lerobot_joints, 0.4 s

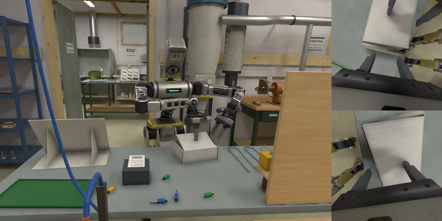R joints 82 15 -85 100 76 -93 -4, 413 2 105, 12 0 -99, 99 -4 12, 90. L joints 86 52 -92 101 109 -64 -49, 448 141 116, -1 -50 -87, -100 3 0, 60. Torso joints 403. Base. Camera 1406 -538 550, -91 34 -25, 34 94 2
{"right_j1.pos": 81.8, "right_j2.pos": 15.4, "right_j3.pos": -85.5, "right_j4.pos": 100.1, "right_j5.pos": 75.9, "right_j6.pos": -92.9, "right_j7.pos": -4.2, "right_grip.pos": 82, "left_j1.pos": 86.0, "left_j2.pos": 52.5, "left_j3.pos": -92.3, "left_j4.pos": 100.7, "left_j5.pos": 109.0, "left_j6.pos": -64.1, "left_j7.pos": -49.2, "left_grip.pos": 54, "t1.pos": 402.8, "forward.pos": 0.0, "left.pos": 0.0, "turn_left.pos": 0.0}

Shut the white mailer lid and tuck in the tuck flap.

{"right_j1.pos": 79.5, "right_j2.pos": 14.2, "right_j3.pos": -83.8, "right_j4.pos": 93.5, "right_j5.pos": 83.3, "right_j6.pos": -94.6, "right_j7.pos": -9.5, "right_grip.pos": 82, "left_j1.pos": 86.0, "left_j2.pos": 52.4, "left_j3.pos": -92.2, "left_j4.pos": 100.7, "left_j5.pos": 109.0, "left_j6.pos": -64.2, "left_j7.pos": -49.2, "left_grip.pos": 54, "t1.pos": 402.8, "forward.pos": 0.0, "left.pos": 0.0, "turn_left.pos": 0.0}
